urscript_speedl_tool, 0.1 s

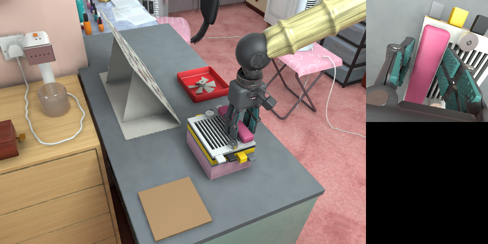R 171 585 661, 0 100 0, -92 0 -40, 47. Base. Camera 705, 1 65 76, 100 -2 0

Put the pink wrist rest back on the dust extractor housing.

speedl(in_tool([0.005, -0.003, -0.138, 0.00, 0.00, 0.00]), a=5)
rq_move(147)
set_base([0.000, 0.000, 0.00])
